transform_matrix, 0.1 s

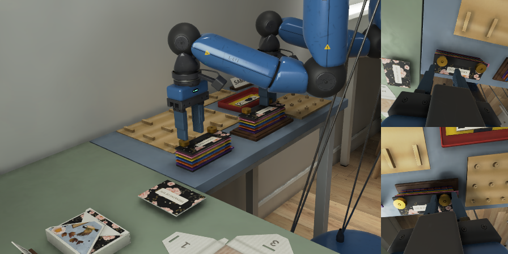R 328 29 71, 0 0 -100, 8 -100 0, 34. L 310 381 92, -1 0 -100, 1 -100 0, 45. Base. Camera -392 1066 504, 66 -65 -38, -71 -70 -6
right matrix: 0.996 0.084 0.002 0.328 0.084 -0.996 0.001 0.029 0.002 -0.001 -1.000 0.071; gripper: 0.034
left matrix: 1.000 0.014 -0.005 0.310 0.014 -1.000 -0.001 0.381 -0.005 0.001 -1.000 0.092; gripper: 0.045
base: 0.000 0.000 0.000

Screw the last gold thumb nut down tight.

right matrix: 0.850 0.527 0.001 0.328 0.527 -0.850 0.002 0.029 0.002 -0.001 -1.000 0.071
